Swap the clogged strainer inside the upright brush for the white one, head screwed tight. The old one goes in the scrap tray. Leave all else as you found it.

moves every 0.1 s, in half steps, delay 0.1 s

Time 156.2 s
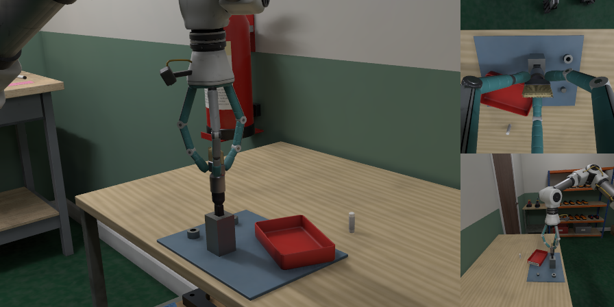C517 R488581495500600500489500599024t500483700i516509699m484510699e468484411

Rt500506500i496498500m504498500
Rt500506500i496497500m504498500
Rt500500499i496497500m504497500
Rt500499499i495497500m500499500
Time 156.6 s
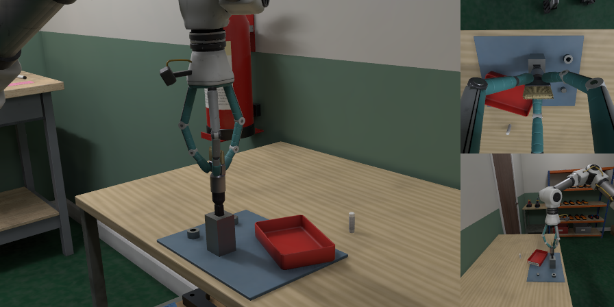C517 R487581495500600500489500599015t500487700i512506700m487508700e468484411

Ri495498500
Ri494498499
Ri493498499
Ri493497499m501500500
hold
Ri496499498m502499499
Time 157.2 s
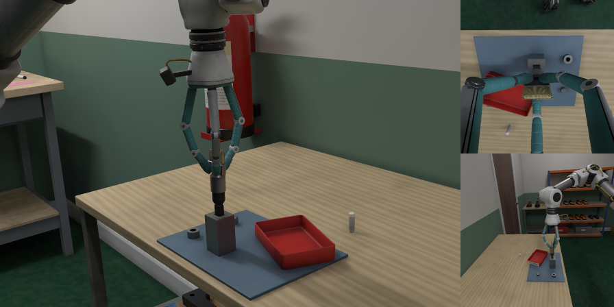C517 R487581495500600500489500599014t500486699i509503701m486507700e468484411

Rt500506498i490496496m509496497
Rt500511496i484493493m515492494
Ri482493493m516491494
Rt500507498i487497495m514492495
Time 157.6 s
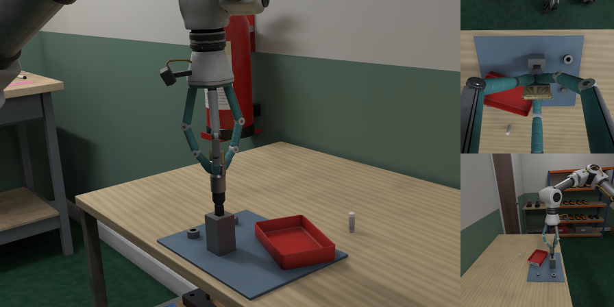C517 R487582495500600500490500599007t500490698i505499699m488507699e468484411

Rt500507498i486498495m516490494
Rt500509497i485498494m518489492
Ri483497494m519489492
Ri483498494
Rm518489492
hold
R497496501498480499500e510516495
R497496501498450499500i483499494
R497496501500414500500t500510497i484495493m518491493
R497496501500386500500
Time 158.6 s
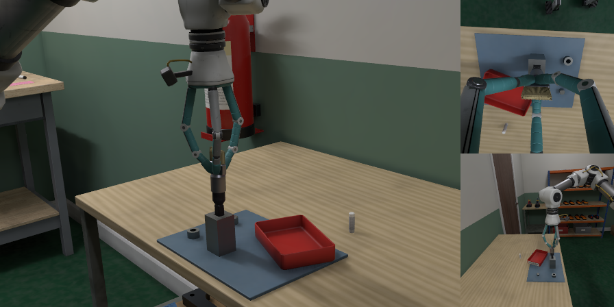C517 R487582495500600500474500597007t500490698i504500699m486505699e469487410

R499496502500368500500
R501496503501360498500
R503496507503356499500e522544488
R500496507503356499500
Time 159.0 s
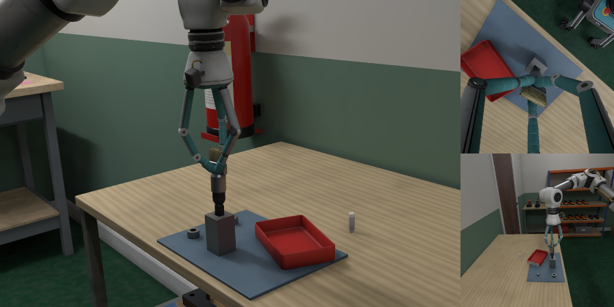C517 R487581494500600500416500555006t500490698i501500698m482502700e472492408

R497498505500356500500
R495496504500356500500e518538490
R493496503500356500500
R492498502500356500500
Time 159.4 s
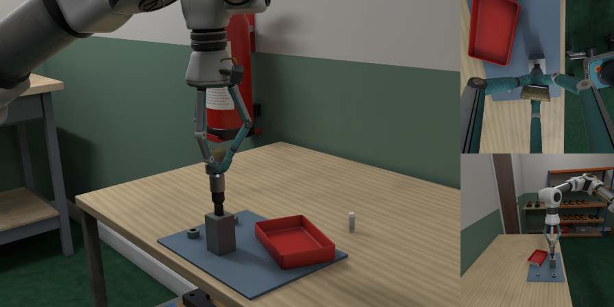C517 R488581495500600500403500476007t500490698i504498698m486505700e475497408

R490496501500356500500
R490496501500356500500e513532492
R493496500500358500500
R493498500500358500500
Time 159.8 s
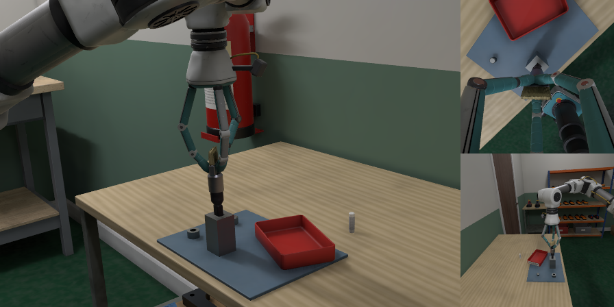C517 R488581495500600500451500413006t500490698i504498698m487506699e477501407

R494498498500358500500
R492498497500356500500e510530492
R493496496500356500500
R493498496499356502500
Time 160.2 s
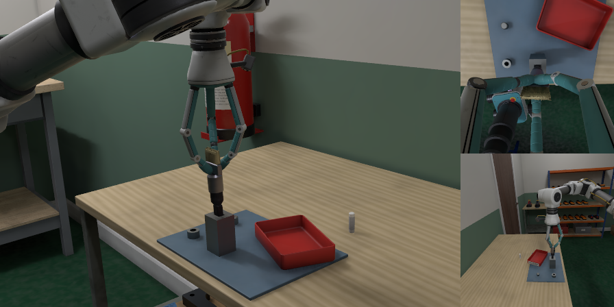C517 R488581496500600500530500405007t500490698i504498698m487506699e478505407

R496498495500356500500
R496498495500356500500e507522497
R496498495500358500500
R495498497500358500500
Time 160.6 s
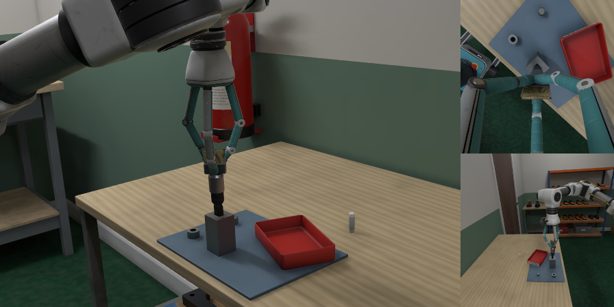C517 R488581495500600501590500457006t500490698i504498698m487506699e479507406

R497498498498366499500e507520497
R497496498498378499500
R498498499500410500500t500506497i489498495m514493494
R498498499500448500500t500493500i504507500m501501498
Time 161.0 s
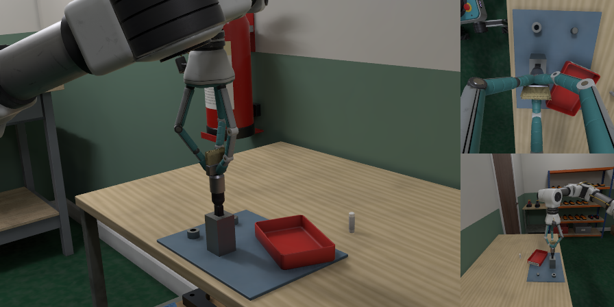C517 R487581495500600500596500530007t500490698i504498698m487506699e480509406

Rt500481501i520516501m488508499
Rt500478502i524519502m484511500
Rt500483501i523517501m485509501
Rt500494501i509506501m493504501
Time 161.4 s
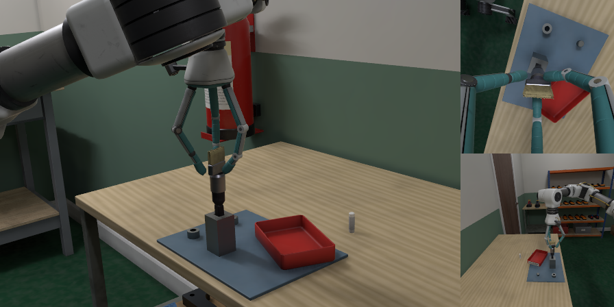C517 R487581495500600500590500544046t500469699i525514699m475515699e480509406

Rt500499500i502501500
Rt500501500i498498500
hold
hold
R497498501500530500500
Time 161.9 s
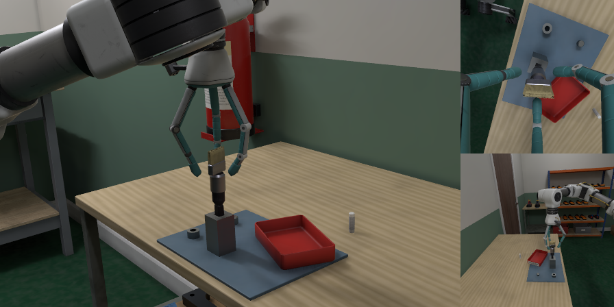C517 R487581495500600500590500544055t500466700i529517699m471517700e480509406

R497500501500562500500
R497502501500596500500
R497502501500616500500e498498499
R497504501500628500500
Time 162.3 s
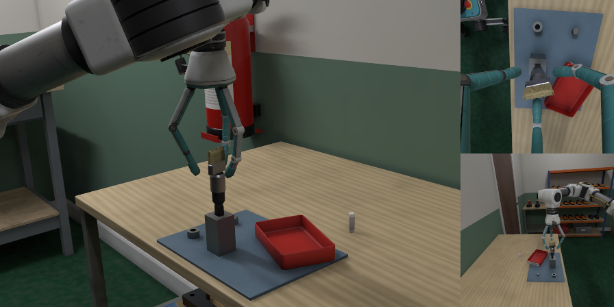C517 R488582495500600500600500500055t500466700i529517699m471517700e480508407

R497504501500634500500
R497504501500634500500e497494498
R497504501500634500500
R497504501500634500500
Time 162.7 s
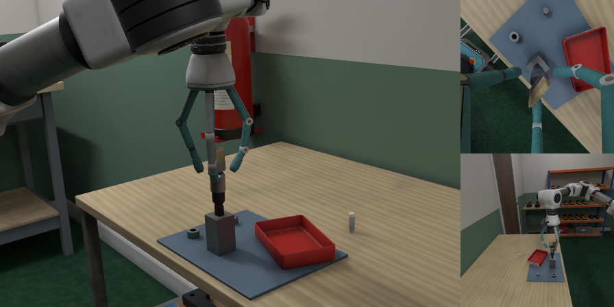C517 R488583495500600500572501430055t500466700i529517699m471517700e479506407

R497504501498636499500e497492498
R496504499498636499500
R496504499500634500500
R497504501500634500500e497494498
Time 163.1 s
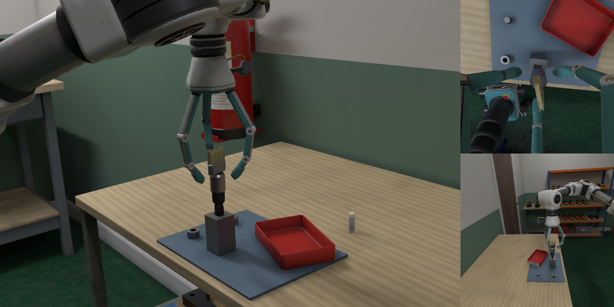C517 R488584495500600500502500400055t500466700i529517699m471517700e478504407

R497504501500634500500
R497504501500636500500
R497504501498636499500
R497504501498634499500e494486501
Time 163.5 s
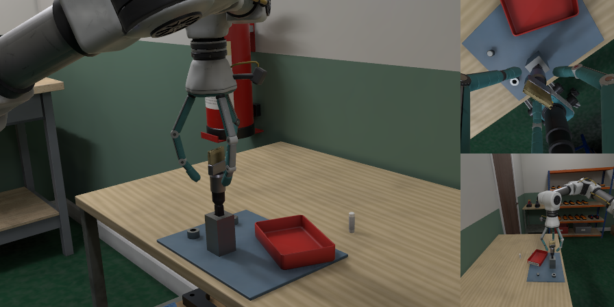C517 R488585495500600500431500427055t500466700i529517699m471517700e477501408

R497504501500634500500
R497504501500634500500
R497504501500636500500
R496504499500634500500e492484505
